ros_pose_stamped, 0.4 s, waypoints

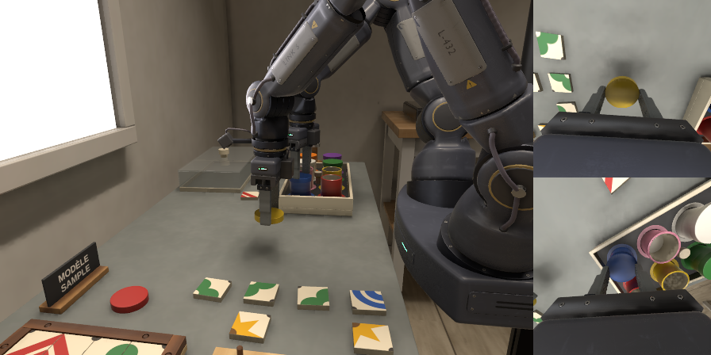R 402 -180 103, 2 -1 -100, -41 -91 0, 46. L 443 69 87, 3 0 -100, -6 -100 0, 59. Base. Camera 320 740 366, 18 -94 -29, -98 -18 -3
right_pose: {position: {x: 0.4016, y: -0.1801, z: 0.1029}, orientation: {x: 0.978, y: -0.209, z: 0.012, w: 0.005}}
right_gripper: {position: 0.0457}
left_pose: {position: {x: 0.4428, y: 0.0687, z: 0.0870}, orientation: {x: 0.999, y: -0.031, z: 0.017, w: 0.001}}
left_gripper: {position: 0.0589}
base: {forward: 0.0000, left: 0.0000, turn_left: 0.000}

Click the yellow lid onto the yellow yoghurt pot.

right_pose: {position: {x: 0.4052, y: -0.2250, z: 0.1174}, orientation: {x: 0.965, y: -0.261, z: 0.013, w: 0.004}}
right_gripper: {position: 0.0767}
left_pose: {position: {x: 0.4123, y: -0.0106, z: 0.1100}, orientation: {x: 0.998, y: -0.052, z: 0.037, w: 0.002}}
left_gripper: {position: 0.0540}
base: {forward: -0.0001, left: -0.0001, turn_left: 0.000}
